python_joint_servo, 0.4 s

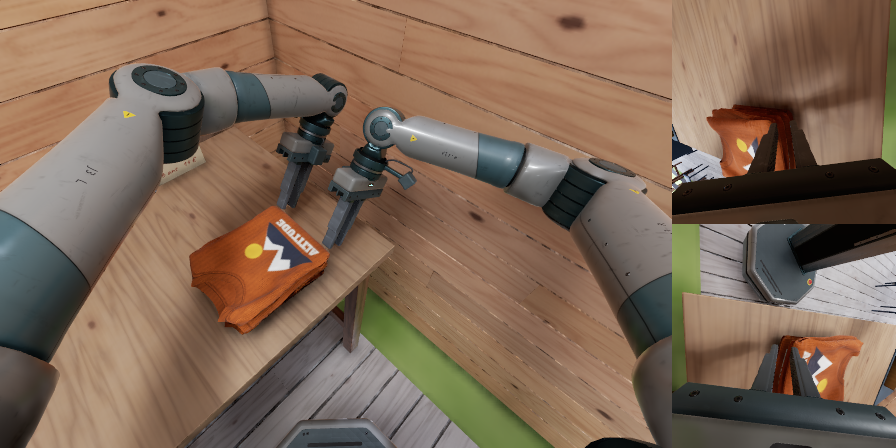R joints 69 25 -78 92 -79 82 -160, 535 -6 885, -36 38 -85, -59 62 52, 22. L joints 89 1 -114 52 105 -102 -89, 650 103 885, -36 39 -85, 59 -62 -53, 22. Torso joints 720. Base. Camera 134 -3 1440, 63 -1 -78, -2 -100 0
right.servo_j([1.208, 0.441, -1.361, 1.607, -1.386, 1.430, -2.801])
right.gripper.move(0.022)
left.servo_j([1.552, 0.026, -1.997, 0.902, 1.835, -1.777, -1.548])
left.gripper.move(0.022)
torso.move(0.720)
base.move(0.000, 0.000, 0.000)

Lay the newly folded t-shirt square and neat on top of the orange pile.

right.servo_j([1.296, 0.431, -1.393, 1.687, -1.458, 1.476, -2.677])
left.servo_j([1.619, 0.129, -1.935, 1.092, 1.821, -1.677, -1.465])
